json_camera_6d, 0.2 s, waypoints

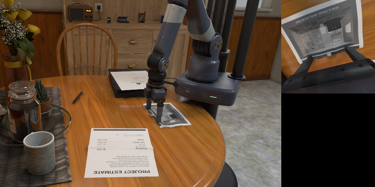R 55 83 1115, -6 92 39, 31 39 -87, 110. Camera 517, 6 -92 -39
{"arm": {"position": [0.055, 0.083, 1.115], "rotation": [0.948, -0.064, 0.311, 0.311, 0.386, -0.869], "gripper": 0.110}}

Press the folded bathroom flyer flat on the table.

{"arm": {"position": [0.055, 0.087, 1.117], "rotation": [0.948, -0.064, 0.311, 0.311, 0.387, -0.868], "gripper": 0.110}}
